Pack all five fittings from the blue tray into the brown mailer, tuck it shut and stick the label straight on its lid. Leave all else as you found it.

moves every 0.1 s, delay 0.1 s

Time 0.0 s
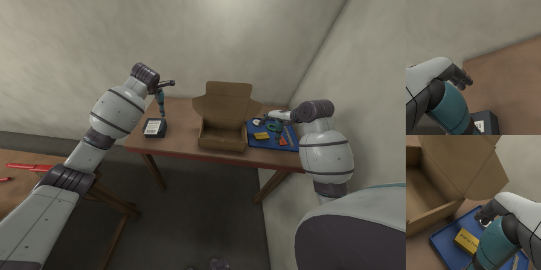C548 R587639380499600500471500596119t521486652i530630654m506630655e613645262 L440622411501600500529500404119t521513652i530370654m506370654e393608293

hold
Ri499500500m500498500
Ri497500500m500476498
Ri494500500m501446482
Ri493500499m502432454
Rm502449448
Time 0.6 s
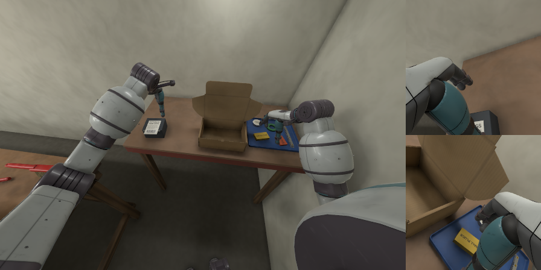C548 R587639380499600500471500596103t521486652i526629653m506591646e613645262 L440622411501600500529500404119t521513652i530370654m506370654e393608293

Rm502477461
hold
Rm501498492
Ri499499500m500500494
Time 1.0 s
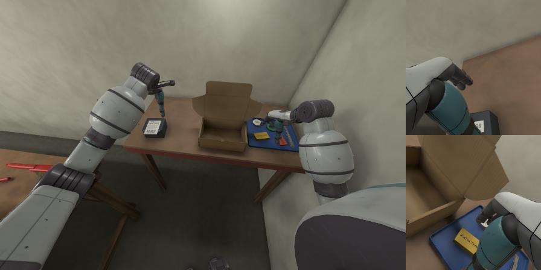C548 R587639380499600500471500596083t521486652i522625654m508555598e613645262 L440622411501600500529500404119t521513652i530370654m506370654e393608293

R507501500505506497500t500503501i499496500
R517502500513515493500t500507501i499493500
R520499514510522493500t500510501i500493499e500502490
R518493540499525497500t500511501i500493499e527476535
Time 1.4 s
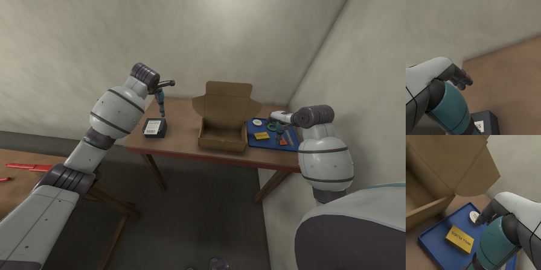C548 R592640381506599510485491599075t522491653i521618656m508555593e611647257 L440622411501600500529500404119t521513652i530370654m506370654e393608293

R519491560491523502500t500511500i500493499e532461566
R523497567489517505500t500511500i500497500e513466572
R525506557492503505500t500504500i500497500e502477552
R527517538498485504500t500504500
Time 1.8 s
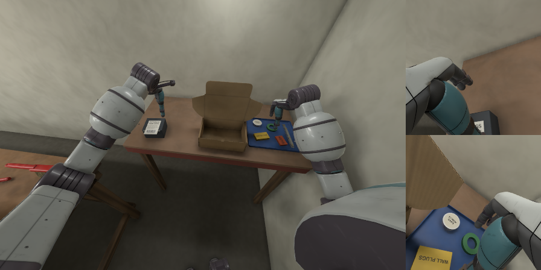C548 R600637405503600496513504599058t522505653i521610655m508555593e619635278 L440622411500600500529500404119t521514652i530370654m506370654e393607292

R528528520503473503500t500505500i501493500m500500499
R526539509505470503500t500501500i500499500m500499500
R501498499501499500500t500503500i500497500
Rt500512500i500490500m500500497 L502498499
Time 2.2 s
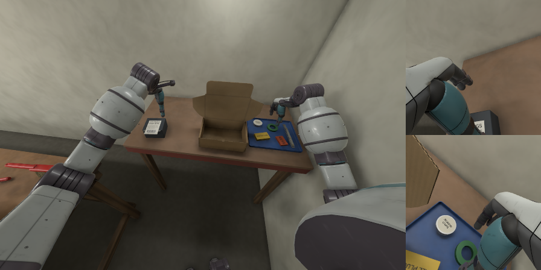C548 R606642412502600495498505600053t522508653i522607655m508554593e622631285 L440622411501600500529500404119t521514652i530370654m506370654e394608293

R502500501500500500500t501522499i502480499m500499496
Rt501523498i502479498
Rm500500496
R502501500t500506499i500495500m500500496
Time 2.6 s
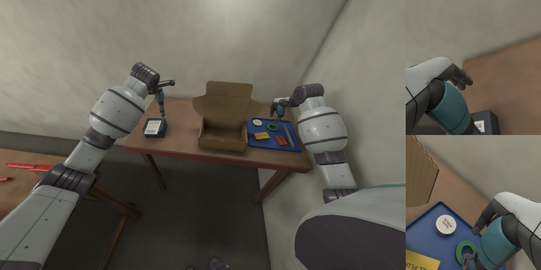C548 R606642412502600495497505600021t522529652i523587653m508553589e622630285 L440621411501600500529500404119t521514652i530370654m506370654e394608293

Rm500500496e492506502
Rm500500496e486509503
Rm500500496e484510504
Rm500500496
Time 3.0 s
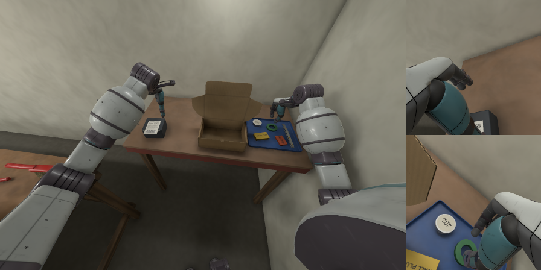C548 R606642412501600495497505600017t522532652i523584654m508554584e618633285 L440621411500600500529500404119t521514652i530370654m506370654e393608293

Rm500500497
Rm500501497
hold
Rt499494502i499505501m500500509
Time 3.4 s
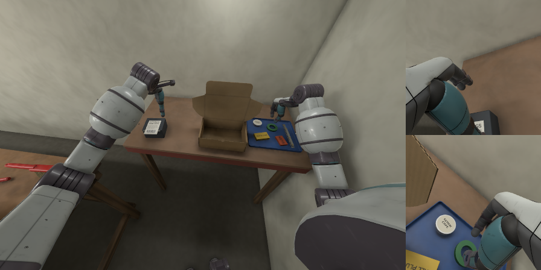C548 R606642412502600495497505600017t522532652i523584654m508554580e616634286 L440621411501600500529500404119t521514652i530370654m506370654e394608293

Rt499491502i498509501
Rt499488501i498512500
Rt500488500i499512500m500500503
Rt500488500i500511500m500500503
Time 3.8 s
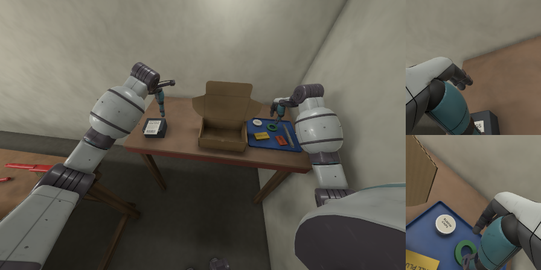C548 R606642412502600495497505600032t521522653i521594655m508554589e616634286 L440621411501600500529500404119t521514652i530370654m506370654e393608293

Rt500488500i500511500m500501504
Rt500490500i500509500
Ri500506500
hold
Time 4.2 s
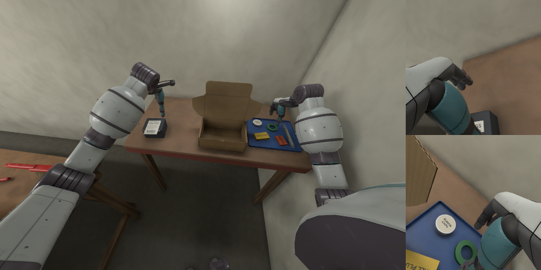C548 R606642412502600495497505600052t521509653i521607655m508555593e616634286 L440621411501600500529500404119t521514652i530370654m506370654e393608293

hold
R500500501
R499500502 L499500500 B500501498
R498500503500499500500 L498500499500499500500 B500503497
R497500504 L497500499 B500504495
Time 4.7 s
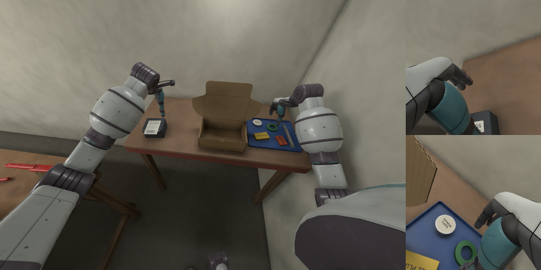C548 R605642413502600495497505600054t521507653i521609655m508555593e616634287 L440621411501600500529500404119t521514652i530370654m506370654e393607293

R496499506500499500500 L495500498500499500500 B500505494
R495499507500498500500 L495500498500498500500 B500506492
R494500509 L495500498 B500508491
R493501510500498500500 L495500498500498500500 B500509490
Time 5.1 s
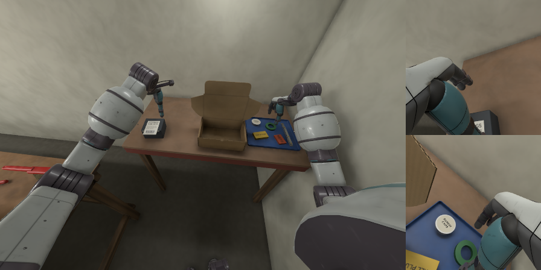C548 R604642415502600495495505600054t521507653i521609655m508555593e615633289 L438621411500600500531500405119t521514652i530370654m506370654e393608292

R492500511500498500500 L493500497500498500500 B500509489
R492499512501497500500 L492501497500497500500 B500510487
R492500513501497500500 L492501497500497500500 B500512486
R490501513500497500500 L491501496500497500500 B500513485
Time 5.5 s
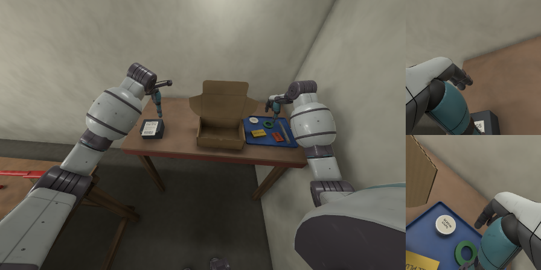C548 R601642420502600495492505600054t521507653i521609655m508555593e614631293 L436621410501600500534500406119t521514652i530370654m506370654e392608291

R488499514500497500500 L490500495500497500500 B500513484
R488500515500497500500 L490500495500497500500 B501514483
R489500516500496500500 L490500496500496500500 B501515482
R488501517500496500500 L490499496500496500500 B500515481
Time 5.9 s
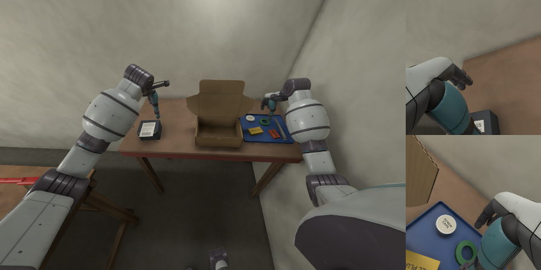C548 R596642426502600495487505599054t521507653i521609655m508555593e611630299 L432621408501600500538500408119t521514652i530370654m506370654e390609289

R486500517501496500500 L490500495500496500500 B500515481
R486500516501496500500 L489500494500496500500 B500516480
R486500517500496500500 L488500494500496500500 B500517480
R485500517500496500500 L488500494500496500500 B500517480
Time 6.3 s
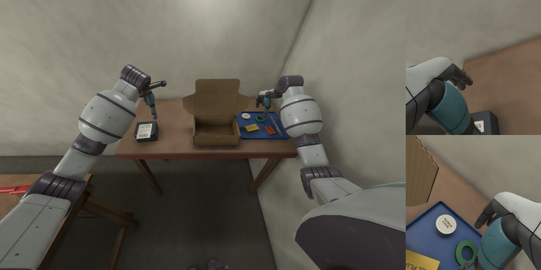C548 R590642433503600495481505598054t521507653i521609655m508555593e607627305 L427621405501600500544500410119t521514652i530370654m506370654e388610287

R484500517500496500500 L489501493499496500500 B501517480
R484501517500496501500 L490500493499496500500 B501517479
R484501517501496501500 L490500494500496500500 B500517479
R483500516501496500500 L489500493500496500500e492499494 B500517479
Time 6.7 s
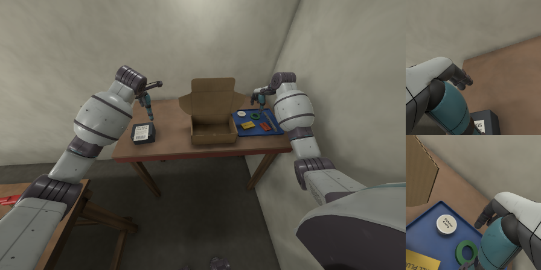C548 R584642440503600495475506597054t521507653i521609655m508555593e603624312 L422621402501600500549499413119t521514652i530370654m506370654e386610285

R483499515500496500500 L489500492500496500500 B500517479
R484499515500496500500 L489499493500496500500 B500517479
R483501515500496500500 L491501493500496500500 B500517480
R484501515501496500500 L491500493500496500500 B501516481
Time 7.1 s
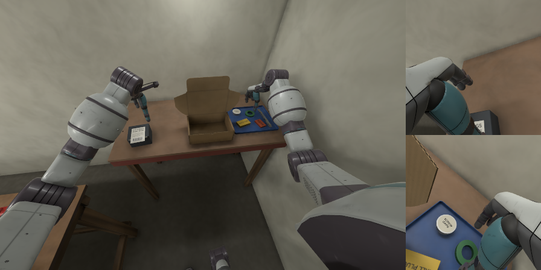C548 R577642447503600495469505595054t521507653i521609655m508555593e598621319 L418621400501600500554500416119t521514652i530370654m506370654e383611282

R485500514501497500500 L491500493500496500500 B501515482
R486500513500497500500 L491501494499496500500 B500514482
R485501512500497500500 L493500494500497500500 B500514483
R486500511501497500500 L494499494500497500500 B500513484
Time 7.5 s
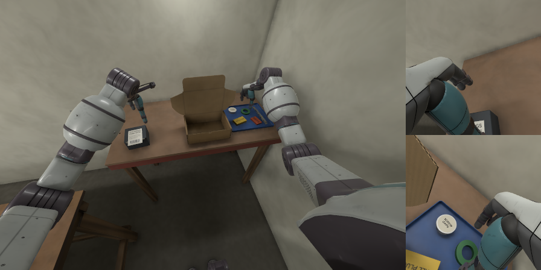C548 R570642453503600495464505593054t521507653i521609655m508555593e593618324 L414622396501600500559499420119t521514652i530370654m506370654e382611280

R487500510500497500500 L493500493500497500500 B500513485
R488500509500497500500 L493500494500497500500 B500512486
R488500508500497500500 L494500495500497500500 B500511487
R489500508 L495500496 B500509488
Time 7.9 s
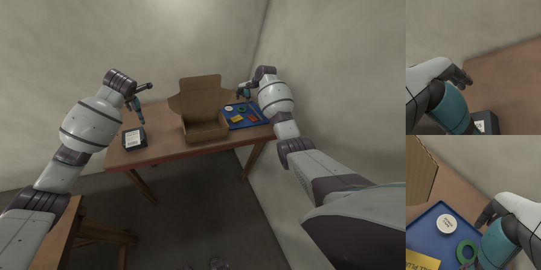C548 R564642458503600496460505591054t521507653i521609655m508555593e588615329 L411621394501600501563500422119t521514652i530370654m506370654e380612278

R491500507500498500500 L496500496500498501500 B500508489
R493500506501498500500 L497500496 B500507491
R494501505501498500500 L497501497499499500500 B500507492
R494501504 L497500497499499500500 B500506494
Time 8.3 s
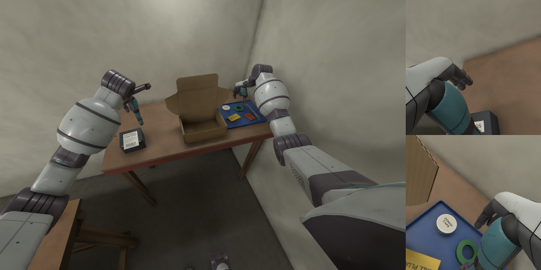C548 R560642461503600496457505590054t521507653i521609655m508555593e585613331 L409621392500600501565500424119t521514652i530370654m506370654e379613277

R495499503500499500500 L498500498500499500500 B500504495
R497500502 L499500499 B500502497
L500500500500499500500 B500501498
hold
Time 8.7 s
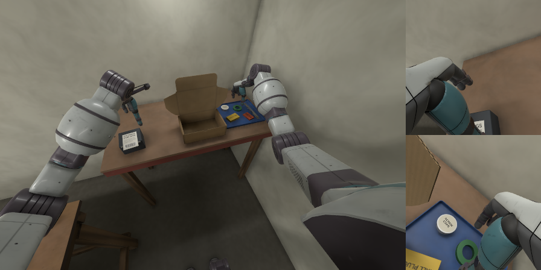C548 R558642462504600496455505589054t521507653i521609655m508555593e584612333 L408621391500600500566500425119t521514652i530370654m506370654e379613276

hold
hold
R510521508502510502500
R519540515504518503500
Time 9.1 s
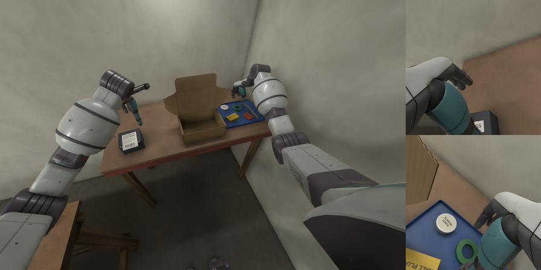C548 R558642462503600496455505589054t521507653i521609655m508555593e583612333 L408621391500600500567500425119t521514652i530370654m506370654e379613276

R515535511503513502500
R506512505502505501500
hold
hold
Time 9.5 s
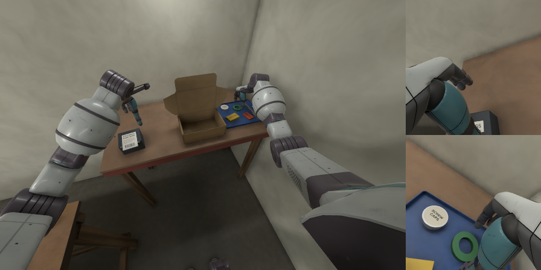C548 R562653466500600500471500596055t521507653i521609655m508555593e582615330 L408621391500600500567500425119t521514652i530370654m506370654e379612276

hold
R500500500
R500502503
R499506507500501499500
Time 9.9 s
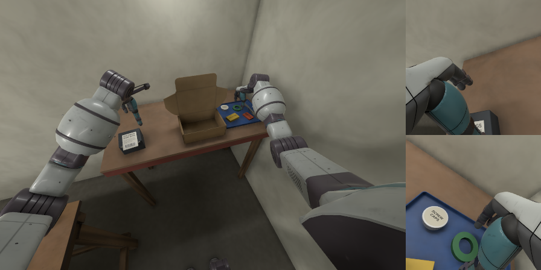C548 R563653466500600500471500596055t521507653i521609655m508555593e582615330 L408621391500600500567500425119t521514652i530370654m506370654e379613276

R498511508
R499518504
R500522501
R500520500
